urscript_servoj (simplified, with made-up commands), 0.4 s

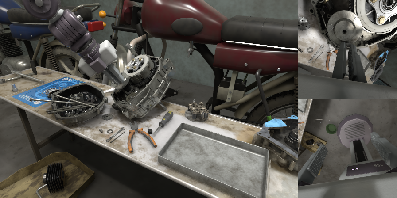R joints 138 4 -85 115 -72 46 -149, 306 43 493, 0 0 -100, 0 -100 0, 104. L joints 49 102 -95 104 -7 -7 -16, 370 610 152, 59 10 -80, 79 -25 56, 8. Torso joints 529. Camera 288 14 406, 25 85 -47, 96 -29 0
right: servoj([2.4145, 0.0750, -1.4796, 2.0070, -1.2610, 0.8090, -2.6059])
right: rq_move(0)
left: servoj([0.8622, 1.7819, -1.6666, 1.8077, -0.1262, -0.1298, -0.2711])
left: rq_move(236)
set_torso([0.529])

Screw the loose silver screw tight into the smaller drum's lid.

right: servoj([2.4202, 0.0759, -1.4788, 2.0013, -1.2638, 0.8163, -2.6116])
left: servoj([0.8978, 1.7871, -1.6707, 1.8090, -0.1612, -0.1245, -0.0203])
left: rq_move(200)
set_torso([0.526])
